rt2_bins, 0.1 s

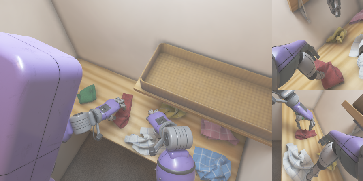R 380 -130 963, 0 0 -100, 65 76 0, 96, tips 15 -12 123, 21 106 124, 4 107 125, -13 107 122. L 411 64 878, 30 -9 -95, -91 29 -31, 48, tips 14 -16 125, 21 -78 126, 3 -78 125, -12 -79 122. Base. Camera 132 -212 1748, 42 26 -87, 44 -90 -5

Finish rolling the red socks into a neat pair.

0 128 128 128 128 128 128 0 128 128 128 128 128 128 128 128 128 128 128 128 123 128 124 126 119 126 127 128 128 128 128 128 128 128 128 128 128 128 128 128 128 128
